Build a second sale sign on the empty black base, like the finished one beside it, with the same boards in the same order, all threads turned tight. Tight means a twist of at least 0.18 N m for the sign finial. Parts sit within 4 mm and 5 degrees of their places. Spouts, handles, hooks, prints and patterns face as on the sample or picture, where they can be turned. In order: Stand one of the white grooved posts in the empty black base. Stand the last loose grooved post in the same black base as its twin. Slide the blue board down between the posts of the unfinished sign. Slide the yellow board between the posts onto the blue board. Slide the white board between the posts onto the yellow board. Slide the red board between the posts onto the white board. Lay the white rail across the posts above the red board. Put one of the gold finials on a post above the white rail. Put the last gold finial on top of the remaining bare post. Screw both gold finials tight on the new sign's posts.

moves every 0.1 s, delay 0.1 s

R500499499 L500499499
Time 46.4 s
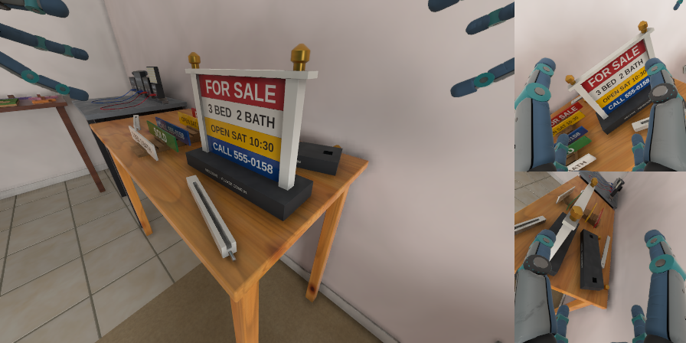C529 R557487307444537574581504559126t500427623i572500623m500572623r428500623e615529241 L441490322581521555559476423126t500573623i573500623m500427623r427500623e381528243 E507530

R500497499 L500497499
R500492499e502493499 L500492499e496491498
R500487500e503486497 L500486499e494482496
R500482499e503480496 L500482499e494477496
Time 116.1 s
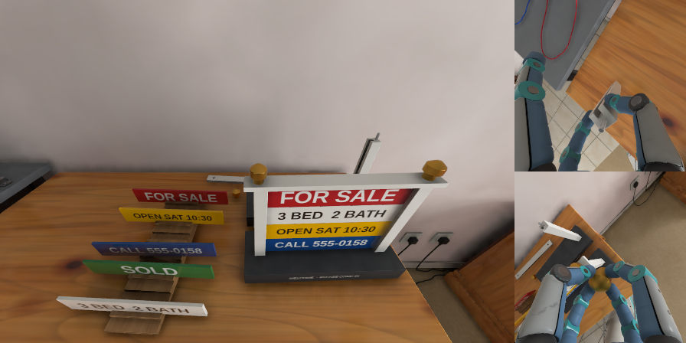C537 R584521291509589544500545411021t500483623i517500623m500518623r483500623e632485219 L361546299452587509519500598018t500516623i581500619m500485623r419500619e382428283 E526537

Ri485498493r515498493 L524492494500485500500
Ri485498493r515498493 L525492494500485500500
Ri485498492r515498493 L524492494500485501500
Ri485498492r515498493 L521492495500486501500
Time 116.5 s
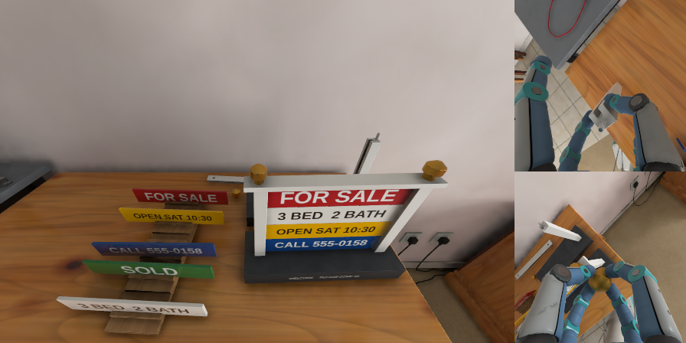C537 R584521291509589544500545411021t500483623i517500623m500518623r483500623e632485218 L372544297451587498497500600018t500516623i576500622m500485623r423500622e383427283 E526537

Ri485498492r515498493 L517493496500489500500
Ri485498493r515498493 L513494497500492500500
Ri485498493r515498493 L508496498500495500500
Ri485498493r515498493 L504498499
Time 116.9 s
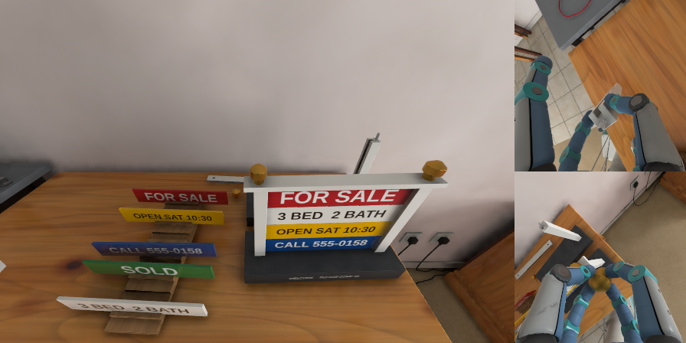C537 R584521291509589544500545411021t500483623i517500623m500518623r483500623e632485218 L379541295452587490480500598018t500516623i576500622m500485623r424500622e383428283 E526537

Ri485498492r515498493 L501499499500499500500
Ri485498492r515498493
Ri485498492r515498493
Ri485498493r515498493
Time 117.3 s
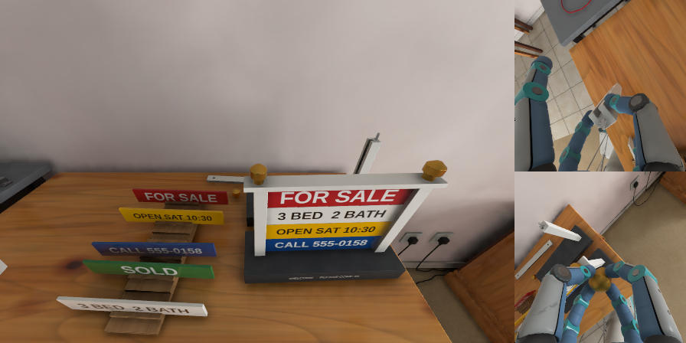C537 R584521291509589544500545411021t500483623i517500623m500518623r483500623e632485218 L381541294452587489478500597018t500516623i576500622m500485623r424500622e383428283 E526537

Ri485498493r515498493
Rt500511494i485498493r515498493 Le492504494
Ri485498492r515498493 Le486508490
Ri485498492r515498493 Le486509490
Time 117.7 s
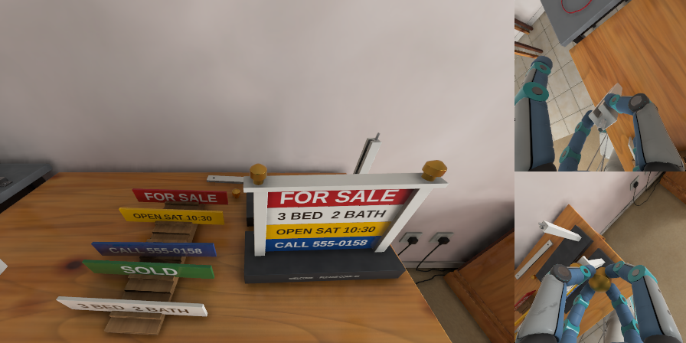C537 R584521291509589544500545410021t500483623i517500623m500518623r483500623e632485218 L380541294452587489478500597018t500516623i576500622m500485623r424500622e380429281 E526537

Ri485498493r515498493 Le488508492
Ri485498493r515498493 L501499500e490508493
R500499499i485498493r515498493 Le491507494
Ri485498493r515498493 Le492507494
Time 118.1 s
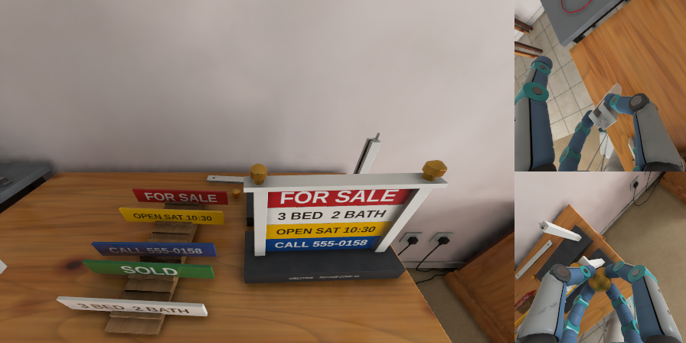C537 R584521291509589544500545411021t500483622i517500623m500518623r483500623e632485218 L381541294452587489478500597018t500516623i576500622m500485623r424500622e375433278 E526537

Ri485498493r515498493 Le492506494
Ri485498492r515498493 L501498499
Ri485498492r515498493 L503497499500499500500
Ri485498492r515498493 L506496499500496500500m500515492r501500500
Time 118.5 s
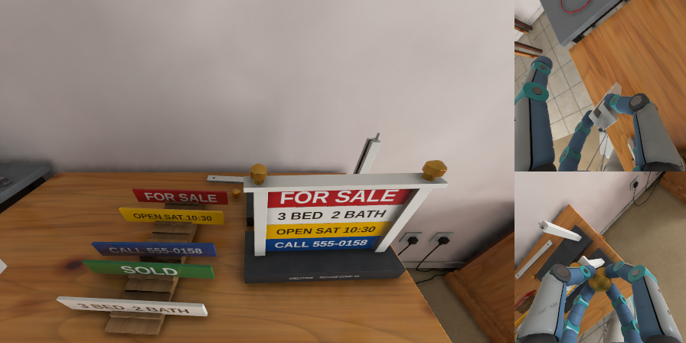C537 R584521291509589544500545411021t500483622i517500623m500518623r483500623e632485218 L381541295452587489478500597018t500516623i576500622m500485623r424500622e374434276 E526537

Ri485498493r515498493 L512494498500493501500
Ri485498493r515498493 L517492498501489501500
Ri485498493r515498493 L522490498501486501500
Ri485498493r515498493 L526488498500483501500
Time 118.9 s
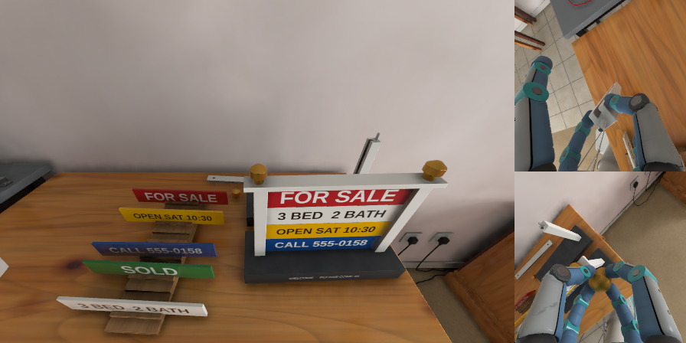C537 R584521291509589544500545411021t500483622i517500623m500518623r483500623e632485218 L387538294453587483465499594018t500516623i576500622m500485623r425500622e372437277 E526537

Ri485498493r515498493 L528486499500482500500
Ri485498492r515498493 L529485500500481500500
Ri485498492r515498493 L529485501500481501500
Ri485498492r515498493 L528485502500481501500
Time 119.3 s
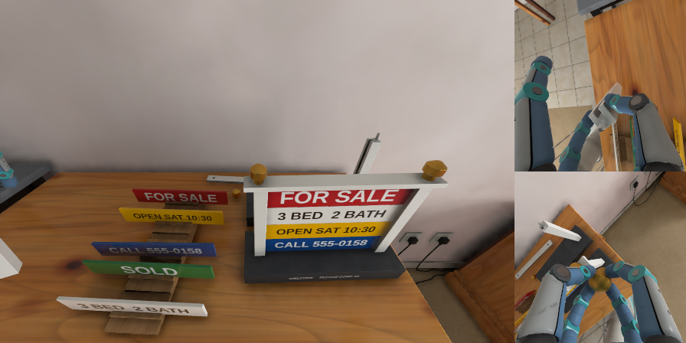C537 R584521291509589544500545411021t500483622i517500623m500518623r483500623e632485218 L398533293458587473444499583018t500516623i576500622m500485623r425500622e371441279 E526537

Ri485498493r515498493 L528485503501481501500
Ri485498493r515498493 L528485504501481501500
Ri485498493r515498493 L528485505501481501500
Ri485498493r515498493 L527485506501481501500
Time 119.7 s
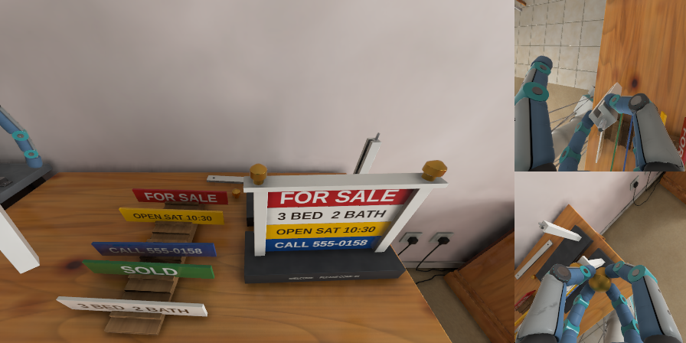C537 R584521291509589544500545411021t500483622i517500623m500518623r483500623e632485218 L410527294466586463423497564018t500516623i576500622m500485623r425500622e371449283 E526537

Ri485498493r515498493 L527485508500482501500
Ri485498492r515498493 L527485509500482501500
Ri485498492r515498493 L527485510501481500500e508512514
Ri485498492r515498493 L526486510501481500500
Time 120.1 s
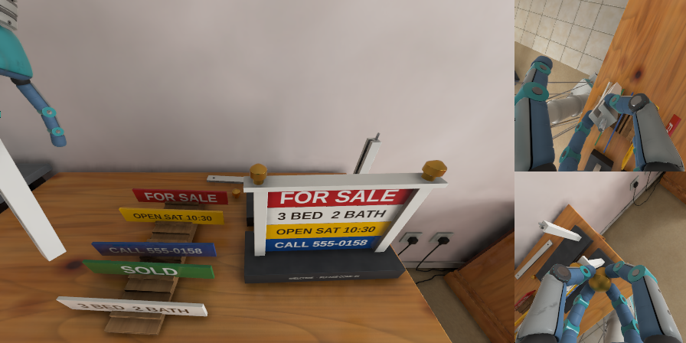C537 R584521291509589544500545411021t500483622i517500623m500518623r483500623e632485218 L424520298478586455407496537018t500516623i576500622m500485623r425500622e373459291 E526537

Ri485498493r515498493 L526486511501481501500
Rt500510495i485498493r515498493 L526487512501481501500
Ri485498493r515498493 L526488513501481501500
Ri485498493r515498493 L527489514501481501500
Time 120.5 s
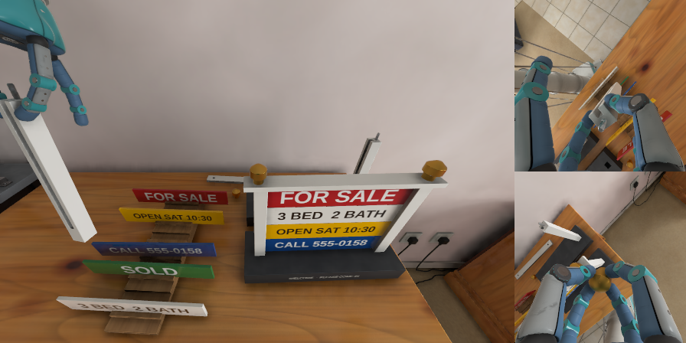C537 R584521291509589544500545411021t500483622i517500623m500518623r483500623e632485218 L434515302490587452401495512018t500516623i576500622m500485623r425500622e376462295 E526537

Ri485498492r515498493 L527489514502481501500
Ri485498492r515498493 L526490515502481500500
Ri485498492r515498493 L526492515501481500500e511501511
Ri485498493r515498493 L526494515501481501500
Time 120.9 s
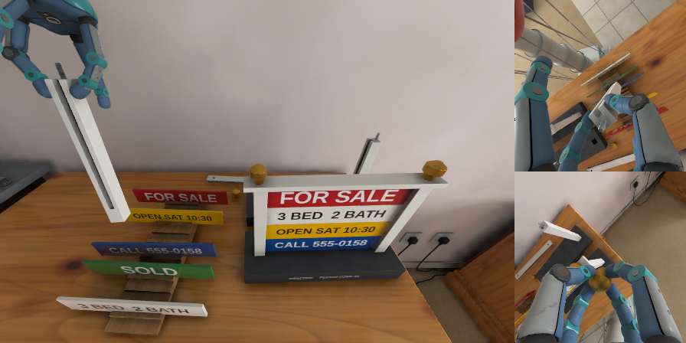C537 R584521291509589544500545411021t500483622i517500623m500518623r483500623e632485218 L448511310505588452402494480018t500516623i576500622m500485623r425500622e382466302 E526537

Ri485498493r515498493 L527494516502481501500
Ri485498493r515498493 L527495516502481501500
Ri485498493r515498493 L526497515501482501500
Ri485498493r515498493 L526498515502482500500
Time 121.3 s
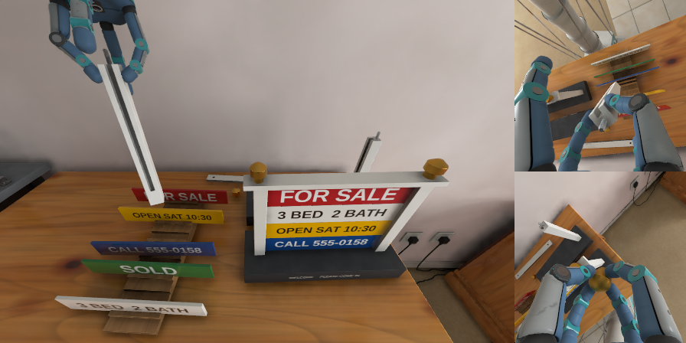C537 R584520291509589544500545411021t500483622i517500623m500518623r483500623e632485218 L458508316515589456410493456018t500516623i576500622m500485623r425500622e386467306 E526537

Ri485498492r515498493 L527500515502481500500
Ri485498492r515498493 L527502515502481501500e514510510
Ri485498492r515498493 L527503515502481501500e515510510
Ri485498493r515498493 L527504514502481500500e515509509
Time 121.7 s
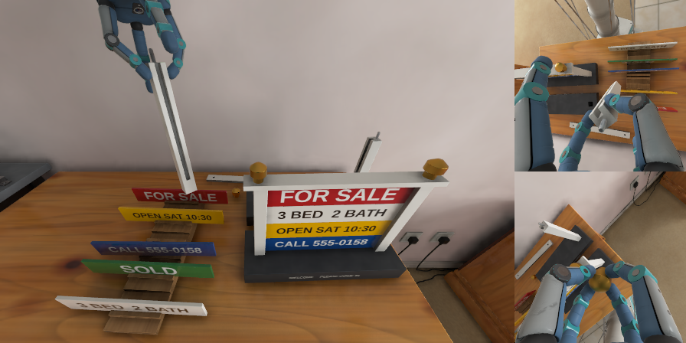C537 R584520291509589544500545411021t500483622i517500623m500518623r483500623e632485218 L472509324526590465428494431018t500516623i576500622m500485623r425500622e394472312 E526537

Ri485498493r515498493 L527506514502481500500e514507508
Ri485498493r515498493 L526508513502481500500
Ri485498493r515498493 L526509512502481501500
Ri485498493r515498493 L526511512502481501500
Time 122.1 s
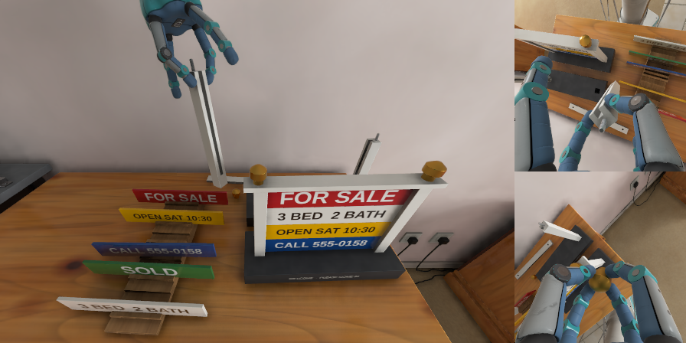C537 R584521291509589544500545411021t500483622i517500623m500518623r483500623e632485218 L484513331534591476451495413018t500516623i576500622m500485623r425500622e400476316 E526537

Ri485498492r515498493 L526513511502481500500
Ri485498492r515498493 L525516509502482500500
Ri485498492r515498493 L524518509502482501500
Ri485498493r515498493 L523521508502482501500
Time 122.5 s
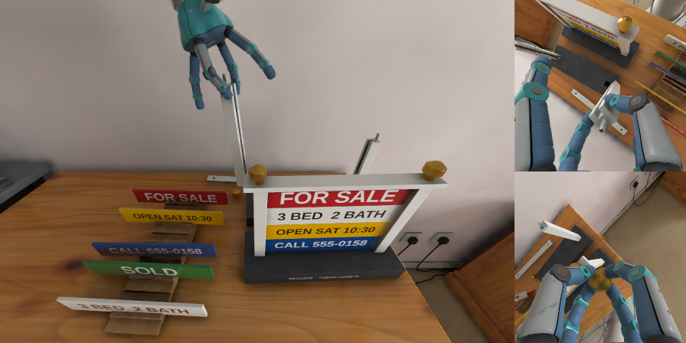C537 R584521291509589544500545410021t500483622i517500623m500518623r483500623e632485218 L494519335538591486473497404018t500516623i576500622m500485623r425500622e406479318 E526537

Ri485498493r515498493 L521525507502483500500t500487493m500514493
Ri485498493r515498493 L518527505502486500500
Ri485498493r515498493 L513525503502489500500
Ri485498492r515498493 L508520502501493500500
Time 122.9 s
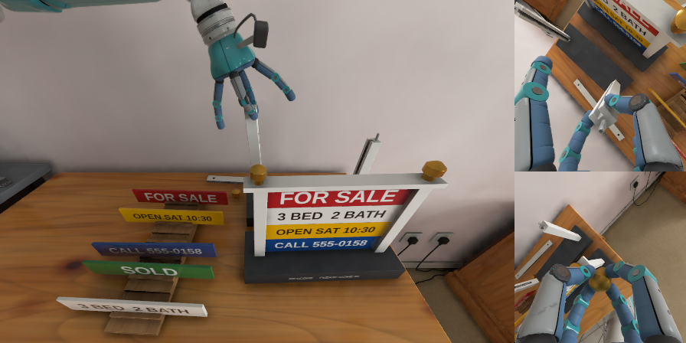C537 R584521291509589544500545411021t500483622i517500623m500518623r483500623e632485218 L503530339539592498498499400018t500516623i576500622m500485623r425500622e413485319 E526537

Ri485498492r515498493 L504513501501496500500
Ri485498492r515498493 L502506500
Ri485498493r515498493 L500501499
Ri485498493r515498493
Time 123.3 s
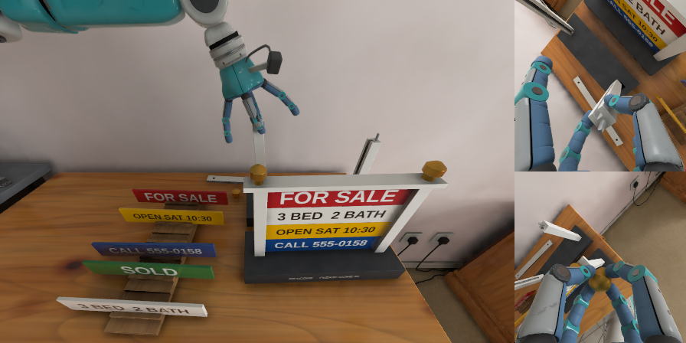C537 R584521291509589544500545411021t500483622i517500623m500518623r483500623e632485218 L506537340539592502505500400018t500516623i576500622m500485623r425500622e415489319 E526537

Ri485498493r515498493
Ri485498493r515498493
Ri485498492r515498493 L500499499
Ri485498492m499483491r515498493 L500500499500500501500
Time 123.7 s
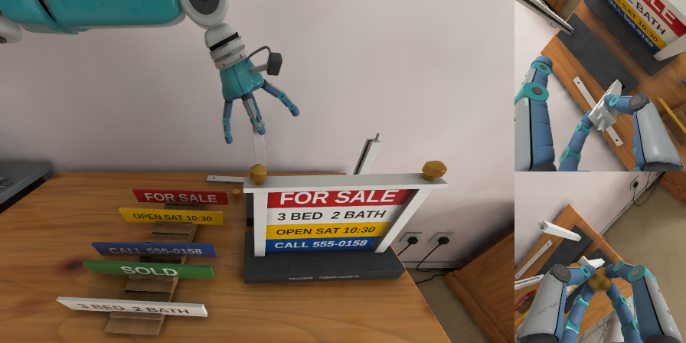C537 R584521291509589544500545411021t500483622i517500623m500518623r483500623e632485218 L506537340539592502505500400018t500516623i576500622m500485623r425500622e415489319 E526537

Ri485498492m499483491r515498493 L500501499500499503500
Ri485498493m499483491r515498493 L500501498501499505500
Ri485498493m499483491r515498493 L500503498501499506500
Ri485498493m499483491r515498493 L500504497500498505500t500489494m500516492
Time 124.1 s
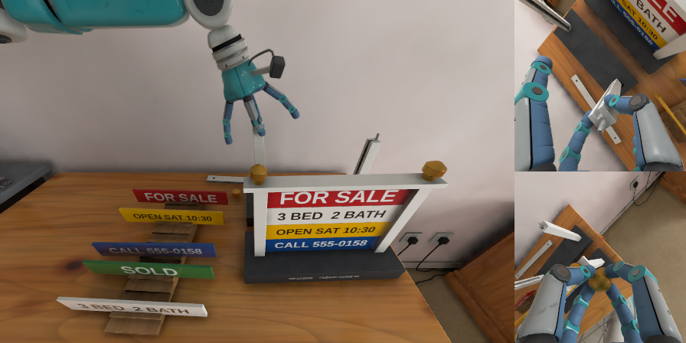C537 R584521291509589544500545410021t500483622i517500623m500518623r483500623e632485218 L506538340535593503506501400018t500516623i576500622m500485623r425500622e417488320 E526537

Ri485498492m499483491r515498493 L499503498500498505500
Ri485498492m499483491r515498493 L500501498501499504500
Ri485498492m499483491r515498493
Ri485498493m499483491r515498493
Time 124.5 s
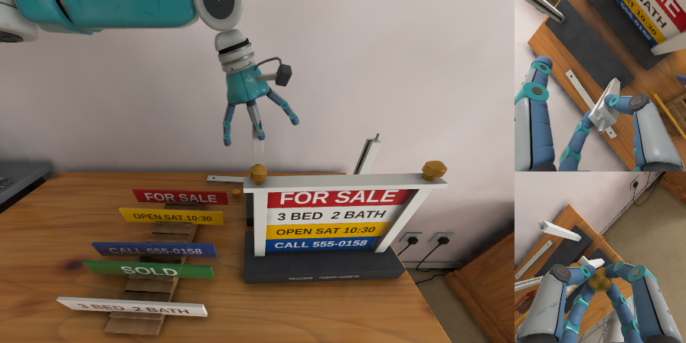C537 R584521291509589544500545410021t500483622i517500623m500518623r483500623e632485218 L506540340528596504508502400018t500516622i576500622m500485623r425500622e420488321 E526537

Ri485498493m499483491r515498493 L499499499
Ri485498493m499483491r515498493
Ri485498492m499483491r515498493
Ri485498492m499483491r515498493
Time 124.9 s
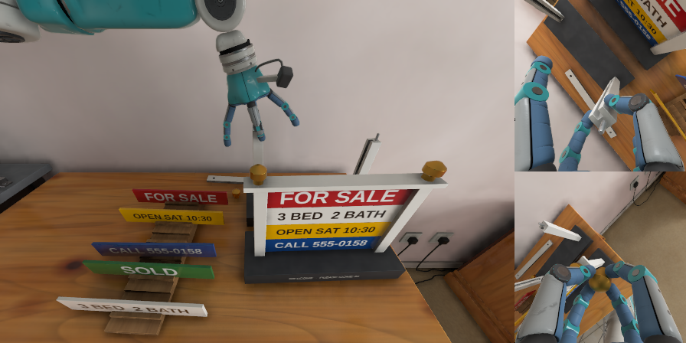C537 R584521291509589544500545411021t500483622i517500623m500518623r483500623e632485218 L506540339528596504508502400018t500516622i576500622m500485623r425500622e420488321 E526537

Ri485498492m499483491r515498493 L499499499
Ri485498493m499483491r515498493 L498500499
Ri485498493m499483491r515498493 L498501499
Ri485498493m499483491r515498493 L498502499
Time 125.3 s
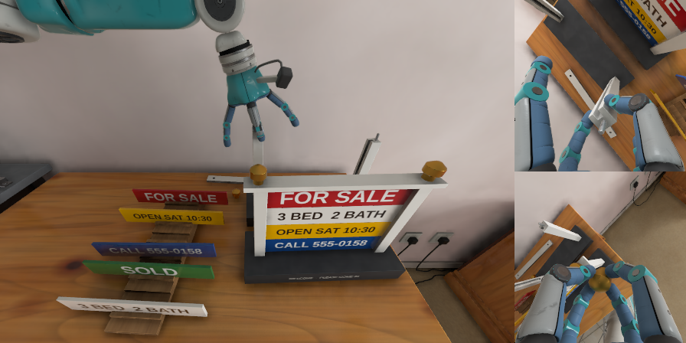C537 R584521291509589544500545411021t500483622i517500623m500518623r483500623e632485218 L506541339528596504508502400018t500516622i576500622m500485623r425500622e420488321 E526537

Ri485498492m499483491r515498493 L499503499
Ri485498492m499483491r515498493 L499503499
Ri485498492m499483491r515498493 L499503499
Ri485498493m499483491r515498493 L499504499
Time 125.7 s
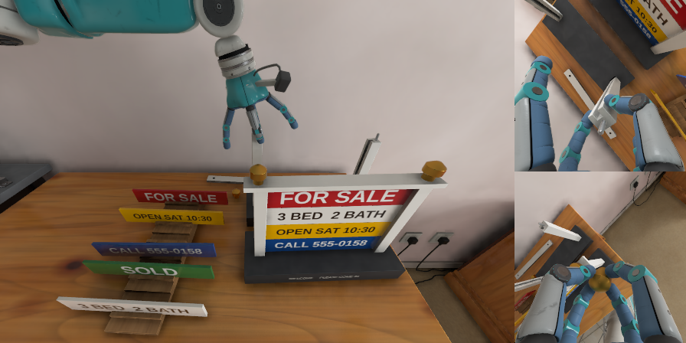C537 R584521291509589544500545411021t500483622i517500623m500518623r483500623e632485218 L506542340528596505508502400017t500515622i576500622m500485623r425500622e420489320 E526537

Ri485498493m499483491r515498493 L499505499
Ri485498493m499483491r515498493
Ri485498492m499483491r515498493 L498505499
Ri485498492m499483491r515498493
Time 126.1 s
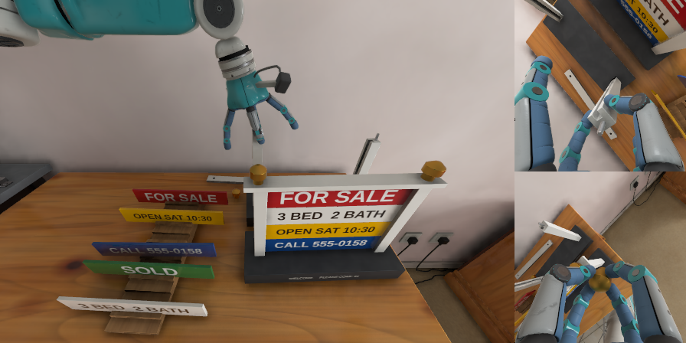C537 R584521291509589544500545411021t500483622i517500623m500518623r483500623e632485219 L506542340529596505508503400017t500515622i576500622m500485623r425500622e420489320 E526537

Ri485498492m499483491r515498493
Ri485498493m499483491r515498493 L498505499
Ri485498493m499483491r515498493
Ri485498493m499483491r515498493
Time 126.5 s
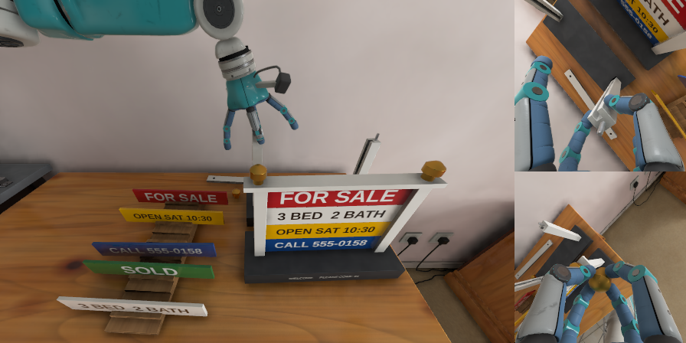C537 R584521291509589544500545411021t500483622i517500623m500518623r483500623e632485219 L506542340529596505508503400017t500515622i576500622m500485623r425500622e420490320 E526537

Ri485498492m499483491r515498492
Ri485498492m499483491r515498493 L498504499500500501500
Ri485498492m499483491r515498493 L499503499
Ri485498493m499483491r515498493 L500503499t500490496m500517491
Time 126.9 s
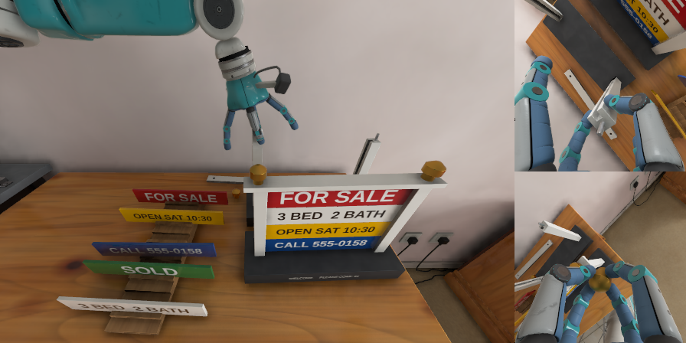C537 R584521291509589544500545411021t500483622i517500623m500518623r483500623e632485219 L506543340529596505508503400017t500515622i576500622m500485623r425500622e420490320 E526537

Ri485498493m499483491r515498493
Ri485498493m499483491r515498493 L500505499
Ri485498492m499483491r515498493 L499506499
Ri485498492m499483491r515498493 L498507499
